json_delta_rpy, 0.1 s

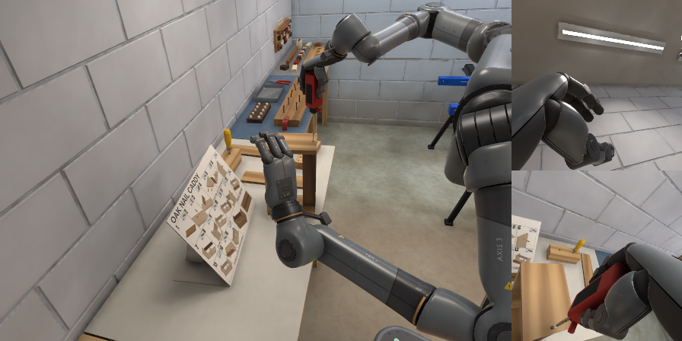R 551 -92 481, 6 -1 -100, 96 -27 6, 35, tips 17 20 123, 26 72 125, 6 72 124, -14 66 120. L 460 294 504, 85 -51 8, 12 3 -99, 41, tips 17 -18 123, 26 -76 125, 6 -76 124, -15 -77 121. Base. Camera 77 811 892, 52 -64 -57, -81 -58 -8

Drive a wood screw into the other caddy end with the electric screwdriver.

{"right": {"position": {"x": 0.0, "y": 0.0, "z": -2.0}, "grip": 0.21}, "left": {"grip": 0.44}}
